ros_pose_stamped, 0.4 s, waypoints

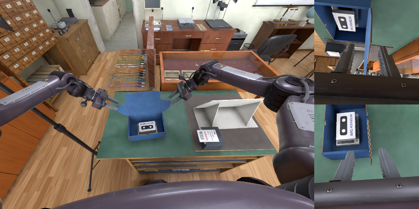R 585 -155 208, -2 70 -72, 100 2 -1, 40. L 582 180 208, 0 -69 -72, 100 1 -1, 40. Base. Camera 130 -10 739, 63 -8 -78, -12 -99 0
right_pose: {position: {x: 0.5847, y: -0.1554, z: 0.2083}, orientation: {x: -0.651, y: -0.659, z: -0.260, w: 0.273}}
right_gripper: {position: 0.0397}
left_pose: {position: {x: 0.5816, y: 0.1797, z: 0.2085}, orientation: {x: 0.652, y: 0.660, z: -0.267, w: 0.262}}
left_gripper: {position: 0.0396}
base: {forward: 0.0000, left: 0.0000, turn_left: 0.000}

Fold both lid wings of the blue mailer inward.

right_pose: {position: {x: 0.5900, y: -0.1279, z: 0.1792}, orientation: {x: -0.655, y: -0.657, z: -0.248, w: 0.280}}
right_gripper: {position: 0.0275}
left_pose: {position: {x: 0.5867, y: 0.1548, z: 0.1793}, orientation: {x: 0.647, y: 0.665, z: -0.274, w: 0.253}}
left_gripper: {position: 0.0281}
base: {forward: -0.0001, left: -0.0001, turn_left: 0.000}
